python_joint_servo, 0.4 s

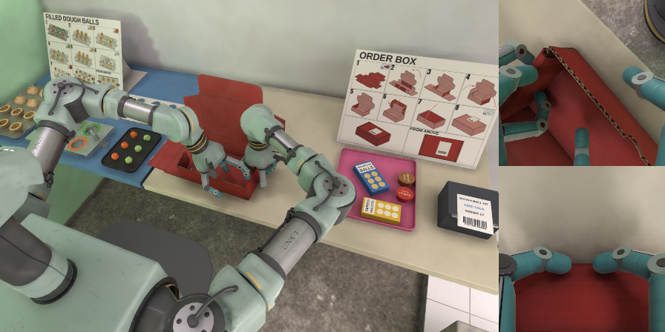R joints 81 25 -80 86 121 -117 -47, 549 -114 817, 1 1 -100, -83 55 0, 26, tips 0 -21 132, 18 10 133, -19 11 131. L joints 103 20 -107 106 112 -59 80, 474 -42 864, 9 -41 -91, -94 28 -22, 96, tips 0 55 146, 51 -29 146, -48 -27 147. Torso joints 250. Base. Camera -16 -370 1593, 58 30 -76, 37 -92 -8
right.servo_j([1.422, 0.430, -1.393, 1.495, 2.105, -2.037, -0.827])
right.gripper.move(0.026)
right.move_thumb(0.000, -0.021, 0.132)
right.move_index(0.018, 0.010, 0.133)
right.move_middle(-0.019, 0.011, 0.131)
left.servo_j([1.804, 0.356, -1.873, 1.844, 1.954, -1.025, 1.402])
left.gripper.move(0.096)
left.move_thumb(0.000, 0.055, 0.146)
left.move_index(0.051, -0.029, 0.146)
left.move_middle(-0.048, -0.027, 0.147)
torso.move(0.250)
base.move(0.000, 0.000, 0.000)

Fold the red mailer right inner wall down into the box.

right.servo_j([1.421, 0.428, -1.392, 1.488, 2.106, -2.038, -0.832])
right.move_thumb(0.000, -0.021, 0.133)
right.move_index(0.018, 0.011, 0.133)
right.move_middle(-0.018, 0.010, 0.133)
left.servo_j([1.802, 0.311, -1.911, 1.801, 1.993, -1.074, 1.415])
left.gripper.move(0.082)
left.move_thumb(0.000, 0.056, 0.146)
left.move_index(0.012, -0.014, 0.141)
left.move_middle(-0.048, -0.028, 0.146)
